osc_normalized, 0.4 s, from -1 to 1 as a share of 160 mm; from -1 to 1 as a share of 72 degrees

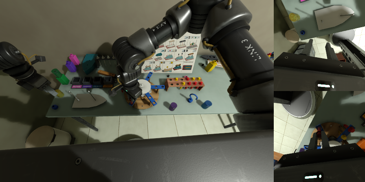R 382 8 965, 0 0 -100, 74 67 0, 14. L 409 400 1033, 0 0 -100, -48 -87 0, 44. Base. Camera 119 -4 1447, 54 -4 -84, -7 -100 0

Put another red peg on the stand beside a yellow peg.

[0.004, 0.002, -0.194, 0.000, 0.000, 0.000, 0.85, 0.000, 0.000, 0.000, 0.000, 0.000, 0.000, 0.20, 0.000, 0.000, 0.000]
